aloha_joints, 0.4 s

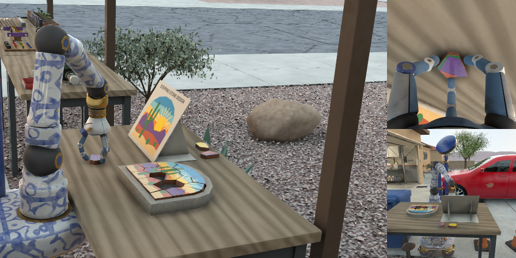R joints -51 4 -4 127 0 49 -58, 285 240 21, 0 0 -100, -26 97 0, 56, tips 0 -36 146, 31 18 146, -31 18 147. Torso joints 416. Base. Camera -183 -1535 709, 41 86 -30, 91 -41 6
[-0.895, 0.076, -0.078, 2.216, 0.003, 0.849, -1.017, 0.39, 0.000, -0.036, 0.146, 0.031, 0.018, 0.146, -0.031, 0.018, 0.147, 0.416, 0.000, 0.000, 0.000]

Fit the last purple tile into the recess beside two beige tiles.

[-0.890, 0.080, -0.079, 2.218, 0.015, 0.843, -1.031, 0.30, 0.000, -0.029, 0.146, 0.025, 0.015, 0.146, -0.025, 0.014, 0.147, 0.416, 0.000, 0.000, 0.000]
